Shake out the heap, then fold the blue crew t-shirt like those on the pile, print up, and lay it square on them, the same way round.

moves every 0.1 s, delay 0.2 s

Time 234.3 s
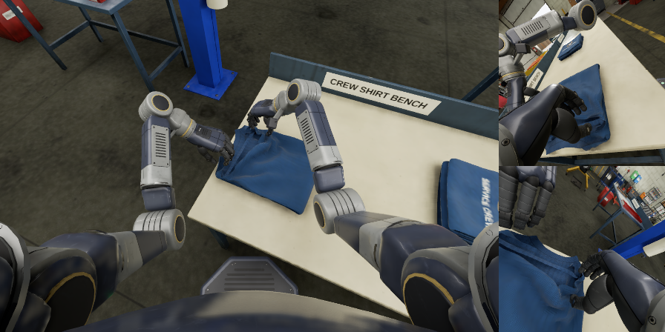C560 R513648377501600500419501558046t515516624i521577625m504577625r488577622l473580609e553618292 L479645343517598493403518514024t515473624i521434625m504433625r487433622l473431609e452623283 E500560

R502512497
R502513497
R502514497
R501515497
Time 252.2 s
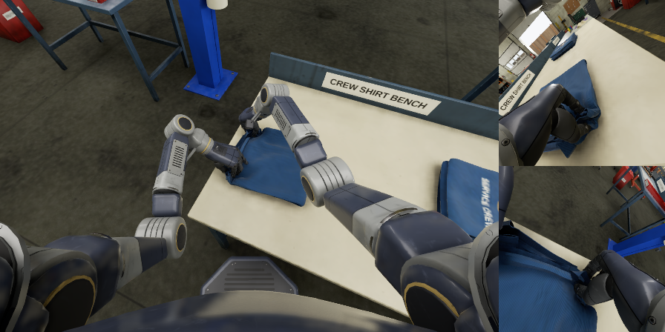C560 R505665387518598493420519557005t516538623i516559626m504557626r487554623l473553609e545606306 L488665342519598492404521519005t514471624i521453625m508451625r488452622l472412610e453625280 E500560

R508474496502501501500t503535482i501475489m500487494r501496499l500499500 L505474495501499502500
R509470495502501502500r501496499 L506470495502500502500
R509469495502500502500l500499500 L506470495503500503500
R508470496502500502500 L507470495503500503500
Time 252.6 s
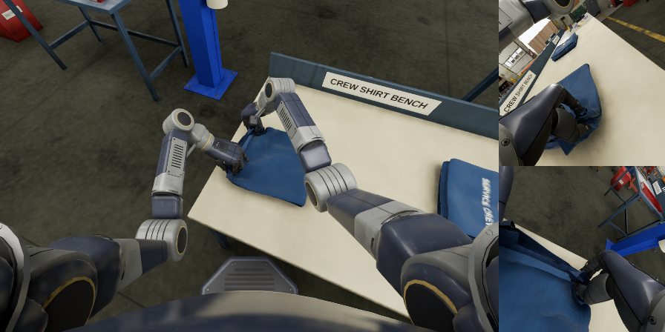C560 R508657385516598494420517558005t519537624i521558627m505556626r487553623l473552609e547609303 L490657341517598494403518519005t514471624i521452625m508451625r488452622l472412610e453625278 E500560

R508470497502500503500 L507470495503500503500
R508474497501500503500 L507474496502500502500
R506479496501500502500r500496498 L506479496502500501500
R503486497501500501500 L504487497
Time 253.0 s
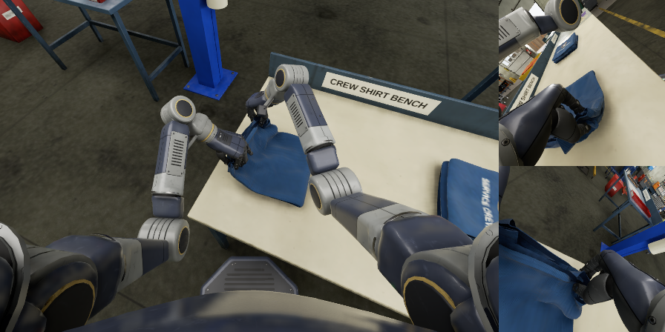C560 R512645384512599498419512558005t519537624i521558627m505556626r487552623l473551609e550610301 L492644339512599499403512520005t514471624i521453625m508451625r488452622l472412610e455625279 E500560

hold
R500499500r501497499 L500499499
hold
hold
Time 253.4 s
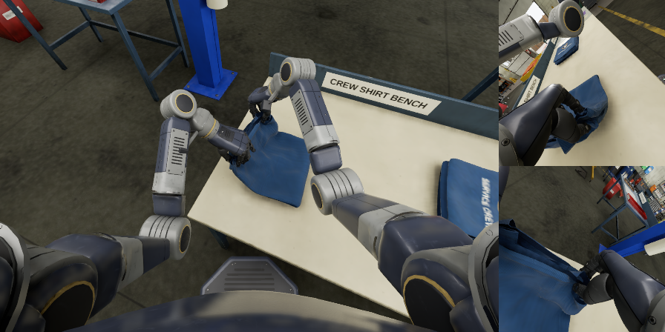C560 R513640383511599498419510558005t519537624i521559627m505556626r486551623l473551609e551611302 L494640339512599500403512520005t514471624i521453625m508451625r488452622l472412610e455625280 E500560

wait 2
R500498498 L500498499
R501492498501500500500 L501493498501499501500
R503485498502500501500 L503485498502499502500
R504477498502500502500 L504478497503500502500
